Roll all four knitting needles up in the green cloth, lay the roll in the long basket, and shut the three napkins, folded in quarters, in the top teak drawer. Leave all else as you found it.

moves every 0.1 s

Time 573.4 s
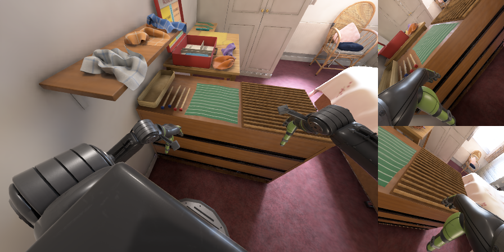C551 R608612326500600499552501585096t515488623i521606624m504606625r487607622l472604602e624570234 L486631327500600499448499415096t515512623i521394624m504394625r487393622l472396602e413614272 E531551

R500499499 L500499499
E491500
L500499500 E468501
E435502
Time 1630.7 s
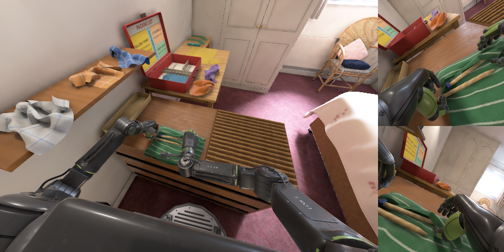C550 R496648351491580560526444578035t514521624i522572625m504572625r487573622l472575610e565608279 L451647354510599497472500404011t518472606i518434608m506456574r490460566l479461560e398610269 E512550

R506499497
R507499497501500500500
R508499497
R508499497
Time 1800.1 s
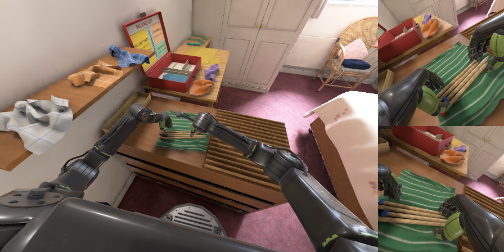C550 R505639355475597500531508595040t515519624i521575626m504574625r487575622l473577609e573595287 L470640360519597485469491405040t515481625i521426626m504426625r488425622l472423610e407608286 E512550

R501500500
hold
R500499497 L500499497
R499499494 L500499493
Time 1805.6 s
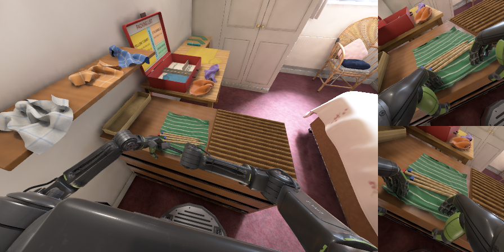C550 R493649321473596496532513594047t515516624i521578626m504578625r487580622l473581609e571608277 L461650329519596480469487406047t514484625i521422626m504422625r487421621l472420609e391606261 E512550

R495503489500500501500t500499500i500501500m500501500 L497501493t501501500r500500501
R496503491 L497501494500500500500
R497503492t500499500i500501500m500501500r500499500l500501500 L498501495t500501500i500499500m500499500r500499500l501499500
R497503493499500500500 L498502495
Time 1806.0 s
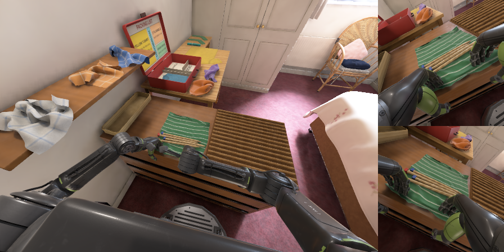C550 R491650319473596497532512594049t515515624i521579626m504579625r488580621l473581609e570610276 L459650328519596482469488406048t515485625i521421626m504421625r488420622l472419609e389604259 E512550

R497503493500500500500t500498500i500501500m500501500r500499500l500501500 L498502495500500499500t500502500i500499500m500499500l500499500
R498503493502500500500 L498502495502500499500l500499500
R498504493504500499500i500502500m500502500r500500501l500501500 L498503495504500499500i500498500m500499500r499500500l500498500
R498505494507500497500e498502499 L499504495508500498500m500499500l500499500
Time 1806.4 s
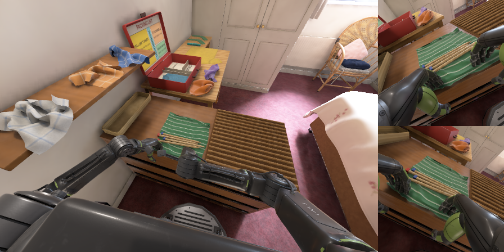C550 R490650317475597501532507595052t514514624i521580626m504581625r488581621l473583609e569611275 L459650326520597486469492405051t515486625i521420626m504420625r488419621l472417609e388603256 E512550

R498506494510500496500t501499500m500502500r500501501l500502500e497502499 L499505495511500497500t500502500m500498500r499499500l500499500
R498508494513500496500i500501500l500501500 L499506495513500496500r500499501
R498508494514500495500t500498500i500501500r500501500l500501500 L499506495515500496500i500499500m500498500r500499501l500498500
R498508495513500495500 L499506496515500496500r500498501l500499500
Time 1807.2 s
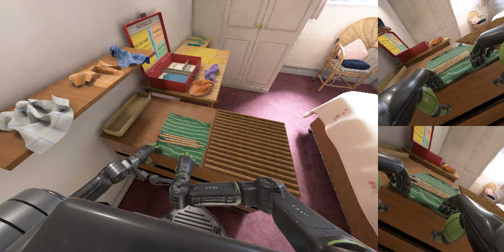C550 R491654313489592539530466589056t515512624i521582626m504583625r487583622l473584609e566614271 L459654323531592524470534411055t515488625i521418626m504418625r487418622l472417609e392606230 E512550

R500506500511500496500t500510500i500495500m500498500 L501505500512500496500t501490499i499505500m500502500
R501506501511500497500t501515498i500492499m500496499l500497500 L501506500512500496500t501484498i500508499m500505499r500505500l500503500
R501506501511500497500t500497500i500501500m500497500r500499500l500502500e495507492 L500506500511500496500t500501500i500500501m500501500r500502500l500499500
R501506501510500497500i500503500e496510487 L501505501510500497500t499508501i500497500m500501500r500499500l500497500
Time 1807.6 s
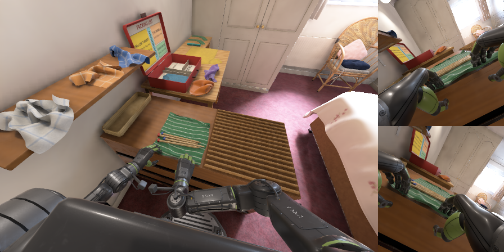C550 R491656314495584555527449581040t516523623i521576625m504580625r487580622l473580609e563616269 L459656324537584540473551419038t516476623i521425625m504421625r488421622l472421609e396608224 E512550

R501505501509500497500t499493501i500502500m500497501r500498500l500500499e496511485 L501504501509500497500t499508501i500498500m500501500r500500499l500498500
R501504502509500498500l500499500e497510485 L501503502509500497500m500502500
R501504503509500498500m500500501r500495500l500496500e497509486 L501502502509500497500t500499500m500500501r500505500l500505500
R502504503508500497500t501506500i500497500m500499500r500495500l500495500e497506491 L501502503508500497500t501493499i500503500m500501500r500505500
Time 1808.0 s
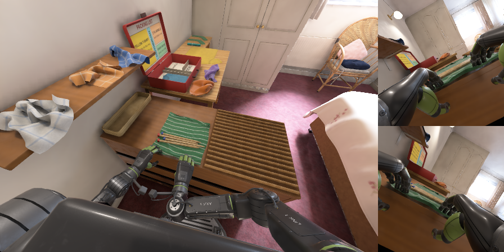C550 R491657315498575566525436573048t515516624i521578625m504579626r487578622l473580609e561620263 L460657325541575552475564427047t515484624i521423625m504421625r488423621l472421609e400611221 E512550

R502503503507500497500t501508499i500496500m500498499r500499500 L502502503508500497500t501491499i500504500
R502502503506500498500t500508499i500496500r500499500 L502501503506500498500t500491499i500504500m500503499r500503500l500502500
R501502502505499499500t500506499i500496500m500497500r500499500l500497500 L502501502504500499500t500499500i500501500m500501500r500504500l500503500
R501501501t500505499i500496499m500497500 L501501501503500499500t499505501m500503500r500499500l500499500
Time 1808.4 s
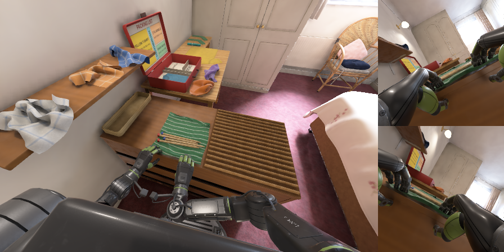C550 R492657317501568573522428566036t515524623i521574625m504577625r488577622l473575609e560621262 L460657326543568559478571434035t515475623i521427625m504423625r488426621l472425609e403612221 E512550

Rt500495501i500501500r500498500l500502500
Rm500497500 L501500501
Rr500498500
Rm500496500
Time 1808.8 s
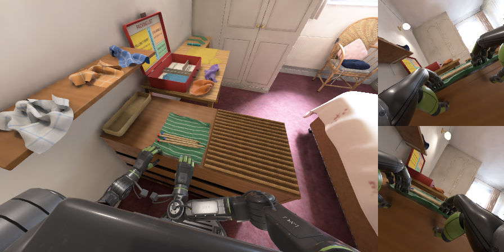C550 R492657317501568574521428566040t515520624i521574625m504576625r488576622l473577609e560621262 L460657326544567560478572434040t515480624i521426625m504425625r488425621l472424609e403613221 E512550

hold
Rm500496500 L500500501m500501501
Rm500496500r500498499 L500500502
hold
Rm500495499 L501501501
Rr500499500 Lm499502500
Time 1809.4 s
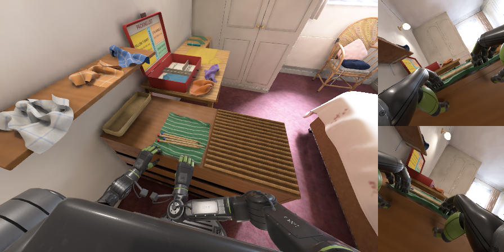C550 R492657317501568574521428566040t515520624i521574625m504576626r488574621l473577609e560621262 L460657327544567560478572435040t515480624i521426625m504425626r488425621l472424609e403613222 E512550

hold
Rt500497500i500502500m500497499r500502500l500503500 L501500500t500503500i500497500m499499499r500498500l500497500
R500498500497501502500m500498499r500503501 L500497500496500501500m500499499
R500494499493501503500t500495500i500504500m500500499r500505501l500504500 L500493500493500502500t500504500i500496500m500497499r500496500l500496500
R500491498491500503500m500502499r500504500 L500490500491500503500t500503500i500497500m500497500l501497500
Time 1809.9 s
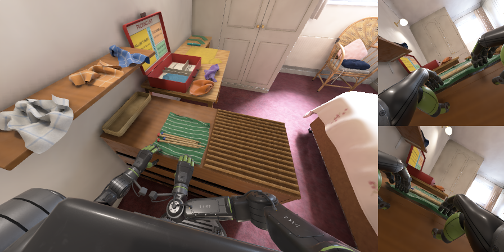C550 R491655316499572569524433570046t515516624i521578625m504575625r488578622l473581609e561620262 L460656326542572555477567430046t514484624i521422625m503423625r488421621l472420609e401612222 E512550

R501490499491500503500t500496500i500504500m500505500r500504500l499503500 L500490500491500503500t501504500i500496500m500496500r500496500l501496500
R501492501491500503500i500503500m500506501l499503500 L501492502491500503500m501497500l500497500
R502495504491500503500t500497500i500504500m500506501r500503500l500504500 L502495504491500503500t500504500i500496500m501496500r500496500l500497500
R503497506492500503500t500497500r500503500 L502496507492500503500l500498500
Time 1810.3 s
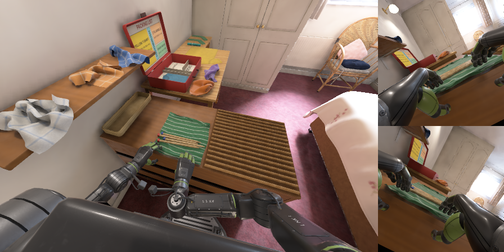C550 R492653316496581559526444579055t515512624i521582625m504582626r487582622l472585609e563620263 L460653327539581545474556421055t515488625i521418625m504418625r488417621l472415609e397609224 E512550

R503497507492500503500t500496500i500504500m500504500r500504500l500503500 L503497507492500503500t500504500i500496500m500496500r500496500l500497500
R502497506493500502500l500501500 L503497506493500503500l500497500
R502498505495500502500l500501500e503496506 L502498505494500502500
R502500503496500502500 L502500503496500501500
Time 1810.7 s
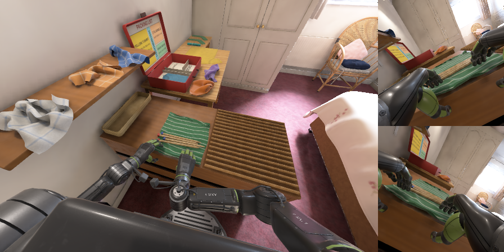C550 R491652320493586551528453584061t515509624i521585625m504585625r487585622l473587609e564618266 L459653331536586536472547416061t515491625i521415625m504415625r487414621l472412609e394608231 E512550

R502502502497500501500 L502502501497500501500
R501504501498500500500 L501504500
R501506500498500500500 L500506501499500501500
R501506500 L500506501
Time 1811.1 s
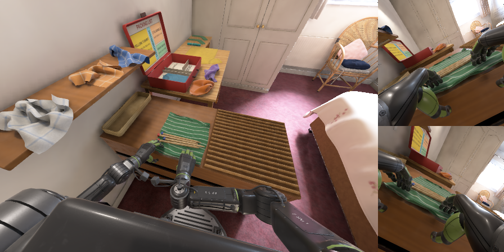C550 R491655320493588548528456585061t515509624i521585625m504585625r487585622l473588609e564618266 L459655331535587534472544415061t515491625i521415625m504415625r487414621l472412609e394609233 E512550

R501504500 L501503500499500500500r500501500l500501500
L501501500
R501502499i500499500m500499500l500499500 L501501499t500499500i500501500r500503500l500503500
R500502499m500498500 L500501499m500501500r500501500l500501500
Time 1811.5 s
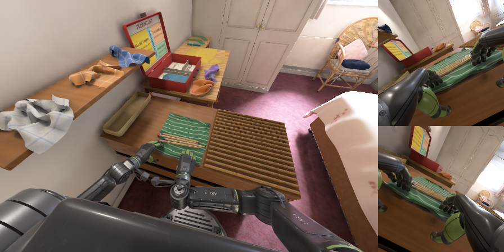C550 R492656318493587548528455585062t515509624i521585625m504587625r487586622l473587609e565619264 L460656329535587534472544415061t515491625i521415625m504414625r487415621l472415609e395609232 E512550

R500502498500500500500m500499500r500498500l500498500 L500501498501500500500t500500499m500500501r500502500l500501500
R500502497501500500500t500505500i500497500m500498500r500494500l500495500 L500501497t500496500i500503500m500502500r500505500l500504500
R499502496t500510500i500495500m500497500 L499501496501500500500t500491500i500505500m500504500
R499502495501500500500t501515499i500493500m500495500 L499501496t500500501i500500501m500503500r500501500l500498500
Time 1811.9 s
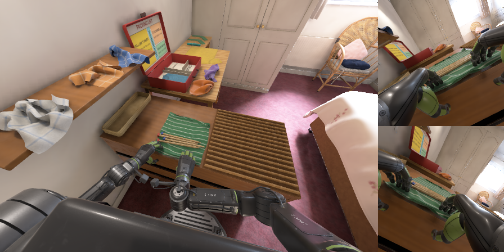C550 R491655319493586550528454584053t515516625i521580625m504586625r487585622l473582609e564619266 L459656330535586536472546416053t515485624i521419625m504415625r488416621l472418609e394609232 E512550

R499502494t500497500i500502500m500496500r500498500l500503500 L499501495501500500500t500503500i500499500m500503500
R499502495500500500500i500504500l500503500 L500501495
R499502495501500500500i500503500m500496500r500498499 L500501496501499499500t500501500m500504500
R499502495t500497500m500495500l500501500 L500501496l500501500
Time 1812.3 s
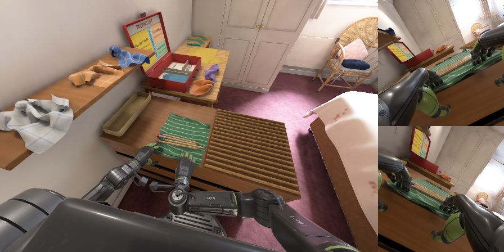C550 R491656316494585552528451583058t515511625i521583625m504586626r487584621l473585609e564620263 L459656326536585538473548417058t515489625i521417625m504414626r488416621l472414609e396609227 E512550

R499502495501500500500l499500500 L499501496501500500500t500499500r500501500
R499501495 L499501496t500496499i500503500m500502499r500505500l500505500
R499501496500500500500t500501500l500499500 L499501496501500500500t500491499i500505500m500503499r500505500
R499501497500500500500t500505500i500497500m500498500r500495501l500496500 Lt501486499i500508500m500505500r500506500l500504500
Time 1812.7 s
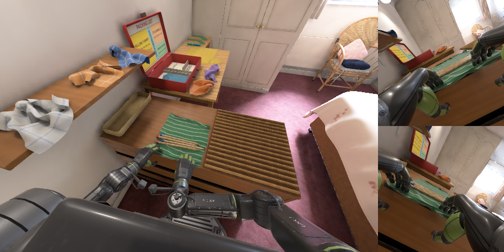C550 R491656314494584553527450582057t515511625i521582625m504585626r487583621l472584609e564620262 L459656325536584539473550418049t515483624i521421625m504416625r488418621l472419609e396608225 E512550

R500501497t500508499i500496500m500498499 L500501498t500503500i500498500m500502500r500501500l500497500
R500501498t500499500i499500500m500497500r500499500l500501500 Lm500502500
Ri500502500m500497500 Lr500499500
Rt500496500m500497500 Lm499503500
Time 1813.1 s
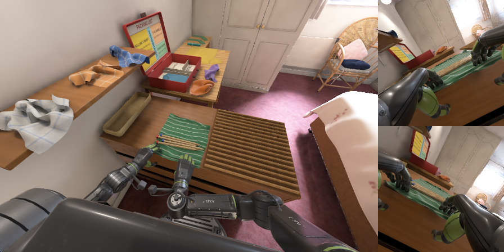C550 R491656314494584553527450582055t515512624i521581625m504584625r487583622l472584609e563620262 L459656324536584540473550418055t515487624i521418625m504416625r488417622l472416609e396608224 E512550

Rm500496500 Lm499504500
Rt500501500i500499500m500498500r500496500l500497500 L501501500500500499500t500498500i500501500m500501500r500504500l500503500
R500502499501500500500t500506500i500497500r500495500l500495500 L501501500501500499500t500500501m500505500r500501500l500501500
R500502499503500500500t501508500i500496500r500499500 L500501499502500499500t500499500m500501500l500502500
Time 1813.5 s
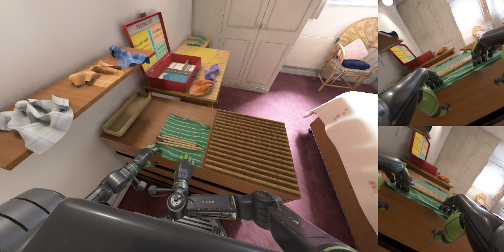C550 R491656314495584554527449581053t515514624i521580625m504584626r487582622l472581609e563621261 L459656324537584541473551419054t515487624i521419625m504417625r488418622l472418609e396608224 E512550

R500502499503500499500t500507500i500496500m500497500l500497500 L500502499503500499500t500495500i500502500m500502500l500503500
R500502499504500499500t500499500i500499500m500499500l500499500 L501502499504500499500t500492499i500504500r500501500
R500502499505500499500t500496500i500501500m500494500r500497500l500502500 L501501499504500499500t500493500m500503500l500502500
R500501499505500499500i500501500m500492499r500496500l500502500e497499502 L500501499505500498500t500495500i500503500m500504500l500502500
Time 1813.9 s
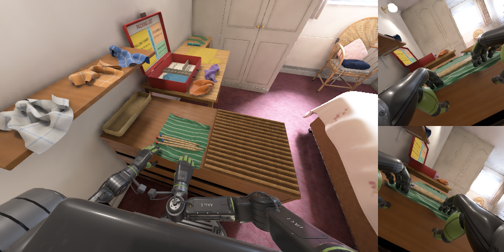C550 R491656314497579561526442577049t515516624i521578625m504583626r487581622l472580609e562621261 L459657324539580546474557422044t515479624i521423625m504417626r488418622l472421609e398609222 E512550

R501501499505500498500m500492499r500495500l500501500 L500501500506500498500t500504500i500500501m500506499r500504500l500499500
R501502500506500498500m500497499r500495500l500498500 L501501500506500498500t500502500i500501500m500501499r500505500l500502500
R500502499506500498500t500506500i500497500r500495500l500495500 L501501500506500498500t500504501i500500499m500505500r500503500l500499500
R500502499506500498500t500508499i500496500r500499500l500496500 L500501500506500498500t500500501i500502499m500505500r500504500l500501500
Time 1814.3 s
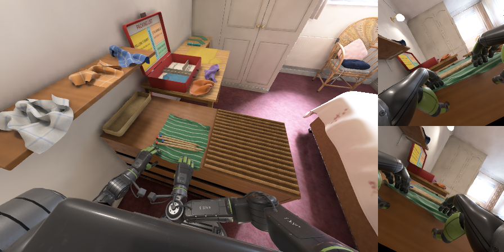C550 R491657314499574567524435572047t515517624i521578625m504579625r487578622l473578609e561621261 L459657324541575553476564427045t515482624i521424625m504420625r488421622l472422609e400610220 E512550

R501501500506500498500t500507499i500496500r500499500 L500501500507500498500t500499500i500501500r500503500
R501501501507500498500t500506499i500496499m500498500r500499500l500497500e497503494 L501501501508500498500t500494499i500502500m500501500r500506500l500504500
R501501503509500498500t500506499i500496499m500497500e496505489 L502501502509500497500t500492499i500504500m500501500l500505500
R501501503510500498500t500498501i500498500r500496500l500499500e495506488 L502501503509500496500t500492499i500504500r500505500
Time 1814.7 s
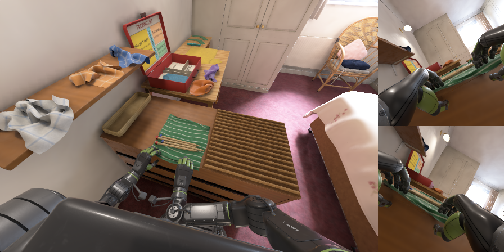C550 R491657314502565576521425563033t516526623i521572624m504576625r487576622l473574609e559623258 L459657325544564562479575437036t515476624i521427625m504423625r488426622l472426609e403612220 E512550

R502501503509500497500m500496500r500495500 L502501503509500497500t501493499i500505500m500502500r500504500l501503500
R502501503508500497500t500498501i500498501m500496501r500495500l500498500 L502501503509500497500t500501501m500505500
R501501503506500498500m500496500l500498500 L502501503507500498500m500505500
R501501503504500499500i500500501m500501500r500495500l500496500 L502501503504500499500t500502501i500502501m500505500r500503500l500502500
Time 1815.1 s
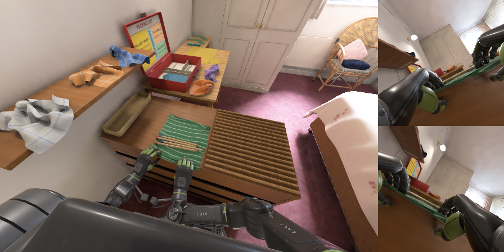C550 R491657316504557582518419555033t515523624i521570625m504573625r487572622l473573609e557623257 L459657326546555569482582446030t515475624i521431625m504428625r488429622l473428609e407615221 E512550

Rt500508498i500497499m500499499r500495500l500496500 Lt500499500i500499501m500501500r500505500l500504500
R502499501498500501500t500501500i500498499m500499500r500494500l500496500 L501499502498500500500t501491498i500504499m500502499r500505500l500505500
R502498502495500502500t500505499i500495499m500497500 L501498502494500502500t500497500i500503500m500501500r500506500l500505500
R502498502494500502500t500508498i500494499m500497500r500495499 L501497502492500503500t500492498i500506499m500502500
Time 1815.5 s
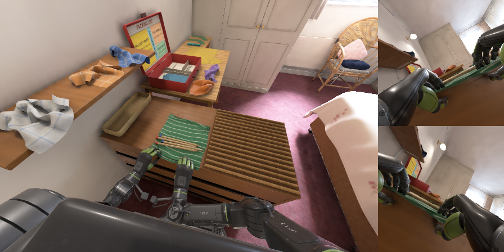C550 R491656316503558581519420557025t515529623i521566625m504571625r487569622l473568609e557623257 L460657327546558567481580444023t516470624i521434625m504430625r487432622l473434610e406615222 E512550

R501498502493500502500t501514496i500492498m500496499l500499500 L501497502491500503500t501486496i500509498m500505499r500504499
R501498501492500503500t501511497m500496499r500495499l500498500 L501498501491500502500t501482494i500510497m500506498r500505498l500502500
R501498501493500503500t501510497i500492498m500496499l500497500 L501498501492500502500t500492498i500506499m500503500r500504499
R501498501495500502500t500506499i499494499r500495500 L501498501494500502500t500497499i500504499r500502499l500502500
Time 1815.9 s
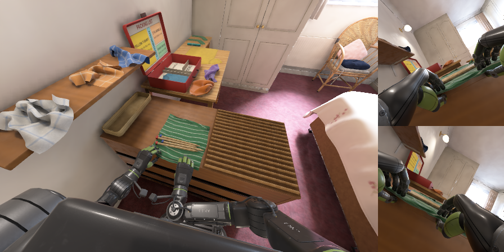C550 R491655316501566575522426564009t516540621i521561623m504566624r487566622l473566609e559623257 L460656327544567560478573435012t516464623i521439625m504435624r487435622l472436609e403613221 E512550

R502500501497500501500t500499501i500498500m500499500l500498500 Lt500494498i500504499m500502500l500502500
Rt499495502i500500501m500500501l500498500 Lt500495499
R502501501499500500500l500497500 Lt500501501i500501500m500501500
Lr501500500l500501500
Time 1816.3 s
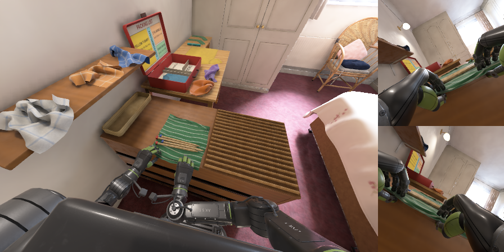C550 R491655316501567574522427565013t516535622i521561625m504566625r487565622l473562609e560623258 L460655327543568559478572434011t516463623i521439624m504435625r488435621l472438609e402612221 E512550

Rt500500501i500499500m500499500 Lt499500500m500502500
Rt500501500r500497499 Ll500501500
R501502501500500500500i500498500m500499500l500499500 Lt500499500i499502500r499500500
R501502500501500500500m500498500 L501501501501500500500
R501502499502500500500t500501500 L500501500502500499500l500501500
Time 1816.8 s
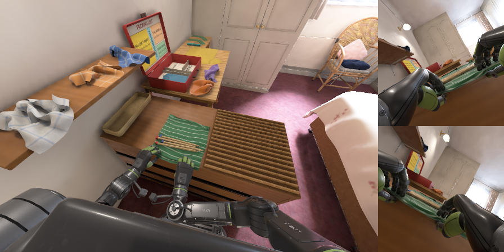C550 R491655316501566575521426564012t516536623i521561625m504565625r487565622l473561609e560623258 L460655327544567560478573435011t516463623i521439625m504435625r487435621l472439609e403612221 E512550

R500502499502500500500l500499500 L500501500503500499500t500498500
R500502498502500499500t500501500i500497499 L500501500503500499500i500503499m500502499
R500501498502500499500t500501500l500499500 L500500499503500499500l500501500
R500501498502500499500t500502499i500496499m500498499 L500500499503500499500
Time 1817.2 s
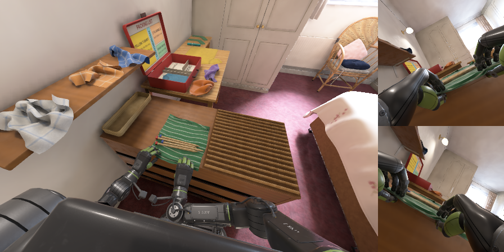C550 R491655316502563578520424561010t516537623i521560625m504564625r487564622l473560609e559623257 L459655326545563563479576438009t516462623i521440625m504436624r487435621l472440609e403613221 E512550

Rt500503499 L501500499503500499500
R501501498501500500500t500504499i499496499m500498500r501498499 L501499499503500500500t500498499i500503499m500501500
R501500498501500500500t500504499i499495499m500498500 L500499499503500500500t500497499i500504499m500502500
R500500499501500499500t500504499l500499500 L500499499503500499500
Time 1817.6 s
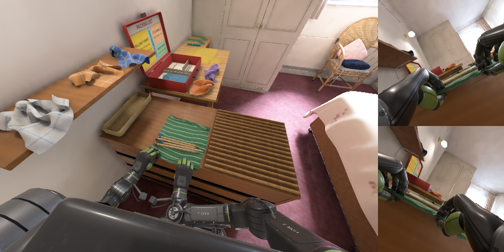C550 R491655315502561579520422559004t516542621i521559625m504562625r488562621l473560609e559623256 L459655325545560566480579442004t516460622i521442624m504438624r487435621l472441609e404613220 E512550

R500499499501500499500t500504499i500494498m500497499 L500498499502500499500i500502500
R500499499501500500500t500505499i500493498l500498500 L501498499502500499500i500502500l500501500
R501499499501500500500t501505498i500493498m500497499 L501498499502500499500t500499500
R501498499t501506498i500493498 L500498500m500501500
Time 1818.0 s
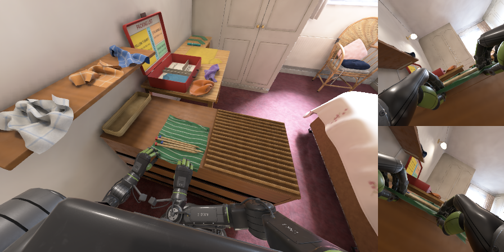C550 R491654314503559580519421558000t516544621i521556624m504559624r488562621l473558609e558624256 L459655325546557568482581445002t516459622i521444624m504439624r487435621l472441609e405613219 E512550

Rt501507498i500493498m500498500r500499500l499499500 L500497500501500500500i500501500
R501498500499500500500t501508497i499492497m500498500 L501497500500500501500t500499500i500502500l500501500
R501497501498500501500t501509496i499491497m500497500l500498500 L501497500497500501500m500501500
R501496501495500502500t501509496r500499500 L501496501494500502500t500498499l501501500
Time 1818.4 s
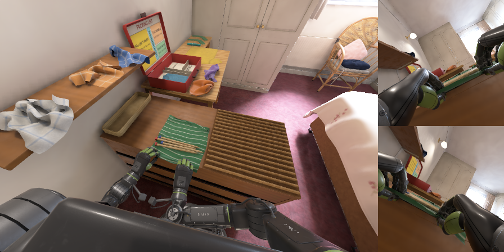C550 R491654314502561579520422560000t516545621i521556625m504557624r488561621l472556609e559624256 L459654325546559566481580442001t516459622i521445625m504440624r487435621l472442609e405613219 E512550

R501496501493500502500 L501496501492500503500i500502499m500501500l501501500
R501497501493500503500t501510496i499490496m500498499l500499500 L501496501491500503500
R501497501493500503500r500499500 L501496502491500503500l500501500
R501496501493500502500 L501497501492500503500
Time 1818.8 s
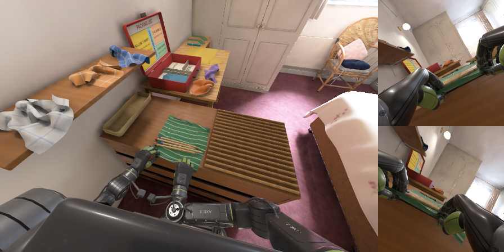C550 R491653314500570572523430568000t516545621i520556625m504556623r488560621l473555609e561623256 L459653325543569558477570433001t516458622i521445624m504441624r487435621l473444609e401610219 E512550

R500497501495500502500l500499500 L501498501494500502500
R501498500497500501500r500499500 L501498500496500501500
hold
R501500500 L501500500
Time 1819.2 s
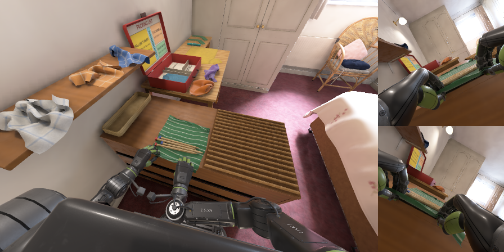C550 R491652314499573569523433571000t516545621i520556625m504556623r488559621l473554609e562623256 L459652325542573555476567429001t516458622i521445624m504441624r487435621l473444609e400609220 E512550

Rr500499500
hold
hold
R501498501499500501500r500499500 L501498501499500501500
R501496502496500502500 L501496503496500501500
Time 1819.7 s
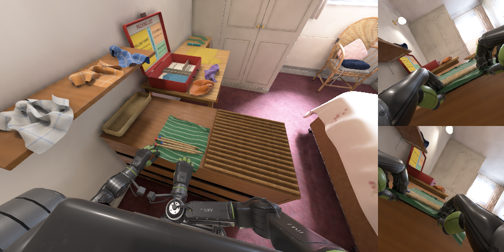C550 R491652314499573568524434572000t516545621i520556625m504556623r488558621l473554609e562623257 L459652325541574554476566428001t516458622i521445624m504441624r487435621l473444609e400609220 E512550

R502494504494500502500e503497506 L502494504494500502500
R502494505492500502500r500499500e503496506 L502493504492500503500
R502493504491500503500e503497504 L502492504491500503500
R502492504491500503500e503498504 L502492505491500503500
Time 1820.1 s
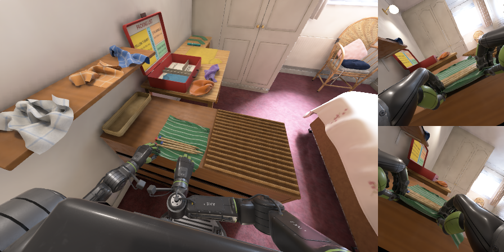C550 R491650315496581558526444579000t515545621i520556625m504555623r488557621l473554609e563622258 L460650326539581544474556421001t516458622i521445624m504441624r487435621l473444609e396608223 E512550

R503492505491500503500r500499500e503498504 L503493505491500503500
R503493505491501503500e502498504 L503493505491500503500
R502494504492500503500 L502493504493500503500
R501495503494500502500r500499500 L501495502494500502500
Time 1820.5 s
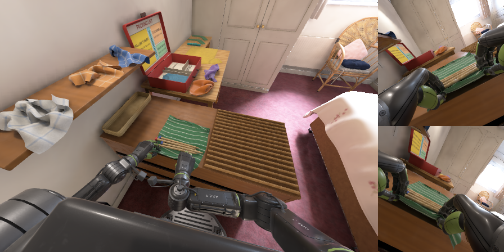C550 R491647319492587548528456585000t515545621i520556625m504555623r488556621l473554609e564621262 L459647330535587534472545415001t516458622i521445624m504441624r487435621l473444609e392606231 E512550

R502496501497500501500 L501496501496500501500
R501498500
Rr500499500
hold
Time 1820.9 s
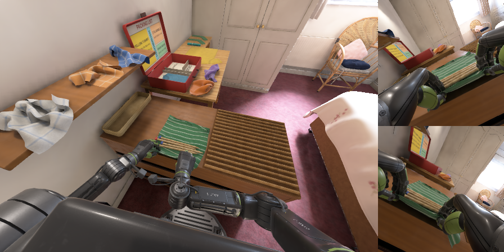C550 R491646319492588546528458586000t515545621i520556625m504555623r488555621l473554609e564620262 L459646330534588532471542414001t516458622i521445624m504441624r487435621l473444609e391606233 E512550

hold
Rr500499500
hold
R501500501
